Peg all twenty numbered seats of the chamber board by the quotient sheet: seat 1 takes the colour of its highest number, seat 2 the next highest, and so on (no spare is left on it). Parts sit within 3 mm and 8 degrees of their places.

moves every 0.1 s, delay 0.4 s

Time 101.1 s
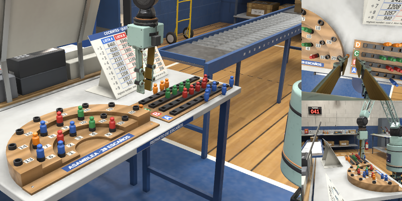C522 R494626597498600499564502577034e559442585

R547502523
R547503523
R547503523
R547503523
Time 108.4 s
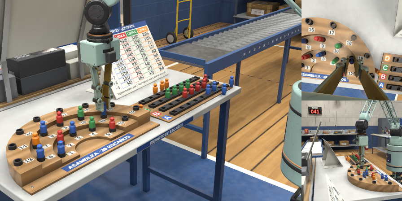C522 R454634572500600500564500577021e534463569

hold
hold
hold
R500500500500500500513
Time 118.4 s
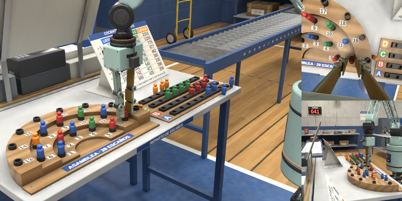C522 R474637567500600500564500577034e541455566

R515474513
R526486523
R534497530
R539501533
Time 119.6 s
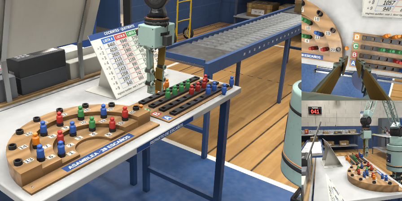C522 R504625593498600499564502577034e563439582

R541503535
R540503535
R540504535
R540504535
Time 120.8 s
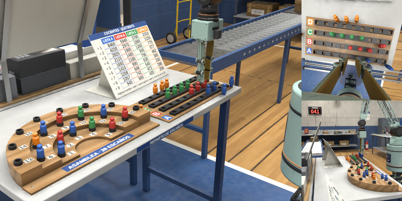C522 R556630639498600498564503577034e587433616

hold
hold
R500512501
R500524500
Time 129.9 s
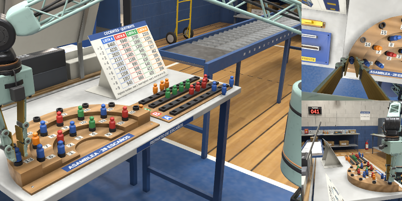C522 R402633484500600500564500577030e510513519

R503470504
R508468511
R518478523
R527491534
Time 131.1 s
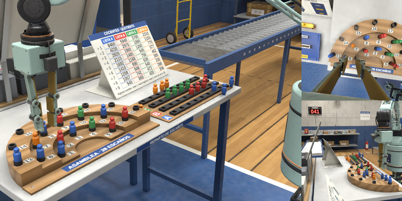C522 R421620508498600499564502577034e524480534

R534502544
R534502545
R534503545
R534503544
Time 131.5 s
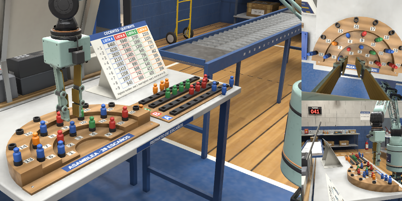C522 R436621528498600499564502577034e532467545

R534503544
R534502544
R534502544
R534503544
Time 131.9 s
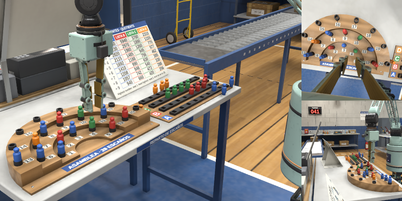C522 R451622548498600499564502577034e539458556

R533503545
R533503544
R534504544
R534504544
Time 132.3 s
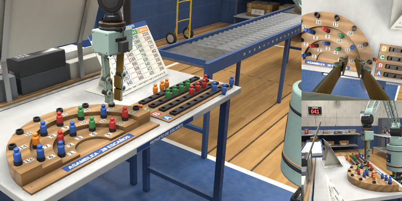C522 R466623567498600499564502577034e546451567

R534505545
R533505545
R533504544
R533504544
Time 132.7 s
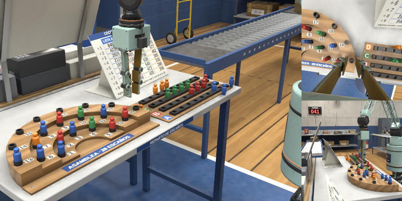C522 R481625587498600499564502577034e553446579

R534505544
R532506543
R530507540
R525508534
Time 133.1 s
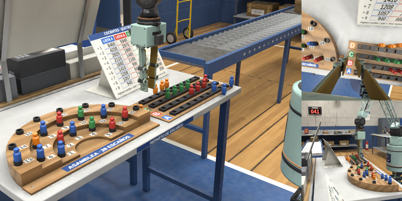C522 R496627606498600498564502577034e559443591

R516509523
R509509513
hold
R500502501
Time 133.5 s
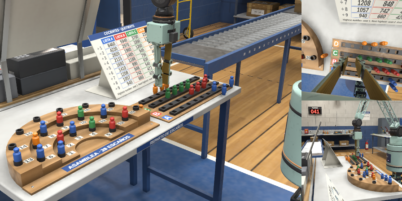C522 R511629625499600498564502577034e565442604

hold
hold
R500512500
R500523500
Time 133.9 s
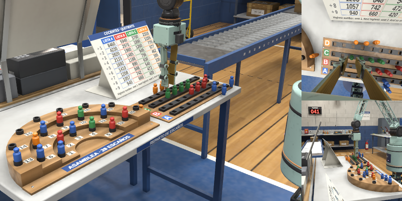C522 R516633632499600499564501577034e565443609

R499527500
R500522500
R500512500
R500504500
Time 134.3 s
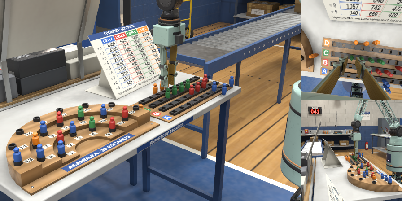C522 R516634632500600500564500577034e563444609

hold
hold
R500500500500500500481
R500500500
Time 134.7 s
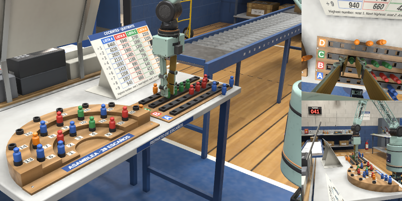C522 R516644632500600500564500577034e557451612

hold
hold
hold
hold
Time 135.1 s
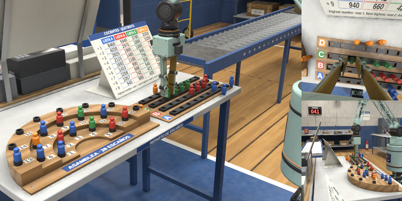C522 R516644632500600500564500577034e557450612

R500499500
R500492500500500500490
R499484499
R498474497
R493468494
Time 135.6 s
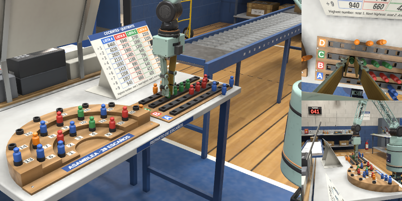C522 R516644632500600500564500577021e557450612

R483472483
R472482472
R464490465
R462492462
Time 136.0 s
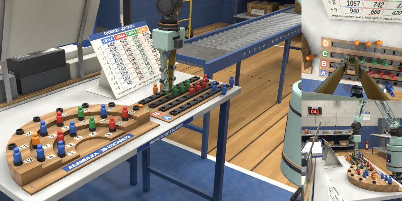C522 R515635631499600500564500577021e562446609

R461493462
R461493462
R461493461
R461493461
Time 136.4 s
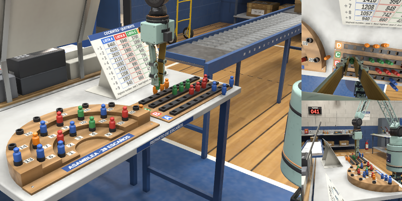C522 R502627618501600501564498577021e562442599

R461493462
R461493462
R461494462
R461493462
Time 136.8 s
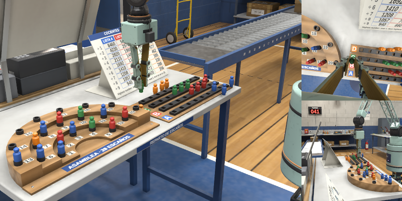C522 R485624601501600501564498577021e555445587

R461495462
R461497462
R461499461
R461500461
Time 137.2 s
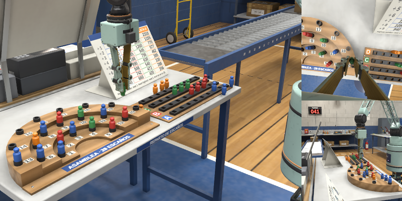C522 R469620585501600501564498577021e549449577

R461501462
R461501463
R461501462
R460501462
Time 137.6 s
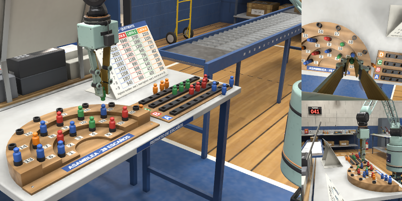C522 R452619567502600501564498577021e541456567

R461502462
R461502462
R461501462
R461501462
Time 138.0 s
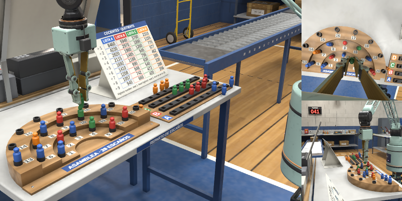C522 R435618551502600501564498577021e532466558

R460502462
R460502461
R460504462
R461506463
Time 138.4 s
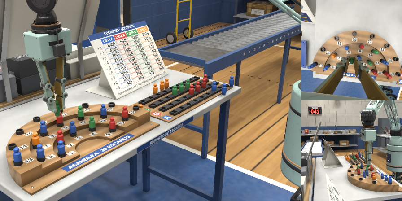C522 R418618534502600501564498577021e522479548

R465514467
R472521474
R482522484
R492519493
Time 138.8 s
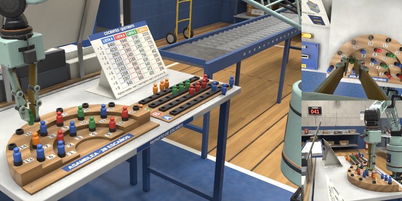C522 R401619517502600501564498577021e512498539

R497510499
R499504501
hold
hold
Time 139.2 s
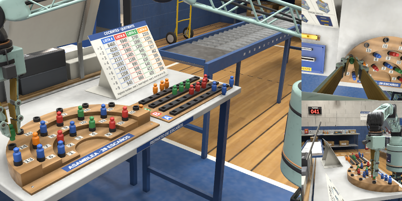C522 R391626506501600501564498577021e504520532

hold
R500502500
R500504500
R500505500
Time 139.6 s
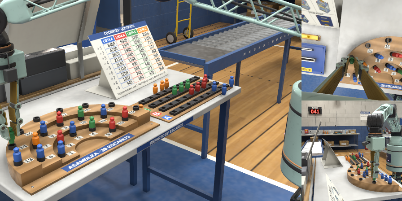C522 R391628507500600500564500577021e504520532

R500505500
R500504500
R500504500
R500504500
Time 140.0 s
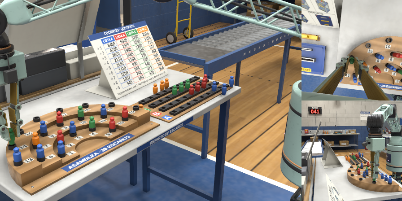C522 R391629507500600500564500577021e504520532

R500505500
R500505500
R500504500
hold
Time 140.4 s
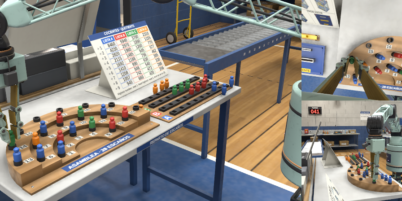C522 R391631506500600500564500577021e503521532

hold
R500500500500500500513
hold
hold
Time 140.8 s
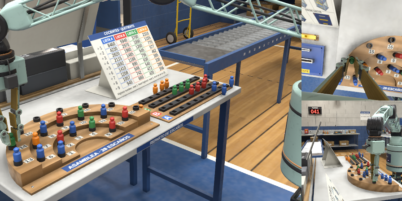C522 R391633506500600500564500577021e503522532

hold
R500499500
R500493500
R501484501
R502472502
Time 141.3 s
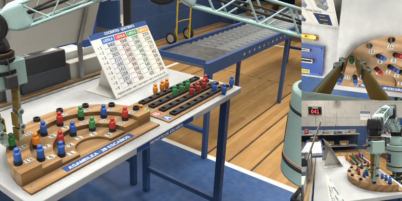C522 R391633506500600500564500577034e503522532

R506466505
R516474513
R527486521
R535496528
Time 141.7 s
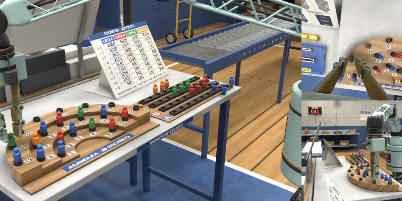C522 R391628507500600500564500577034e504520532

R540499532
R542501535
R543501535
R543501534
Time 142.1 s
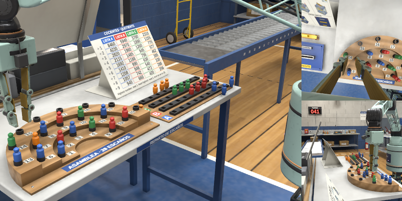C522 R399619514499600500564501577034e510504536

R543501534
R542502535
R542502535
R542502535
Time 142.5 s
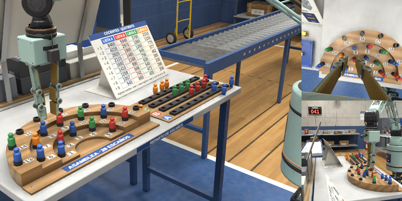C522 R418620529498600499564502577034e521481544

R543502534
R542502534
R541503534
R542503535
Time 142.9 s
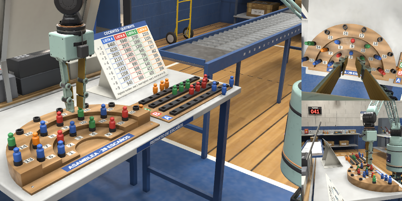C522 R437621544498600499564502577034e531467553

R542502535
R542502535
R542503535
R541503535
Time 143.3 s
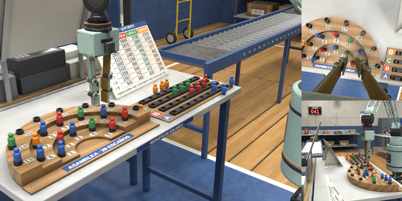C522 R456622560498600499564502577034e540456561

R541503534
R542502534
R542502535
R541502535
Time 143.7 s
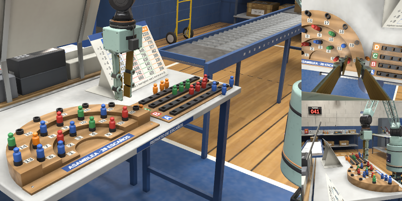C522 R475624575498600499564502577034e549448571

R541503535
R542503535
R542503535
R541503535
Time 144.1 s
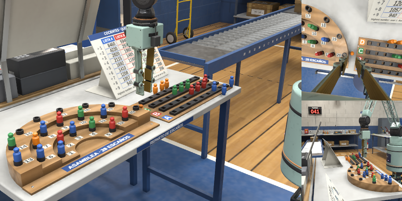C522 R493624590498600499564502577034e558442580

R542503535
R542503534
R541503535
R541502535
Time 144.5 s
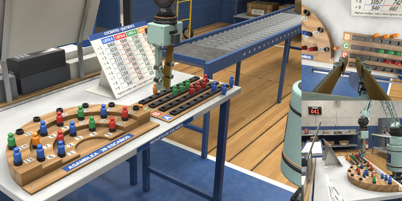C522 R512626606498600499564502577034e566438590

R541503536
R542503535
R542503535
R542503535
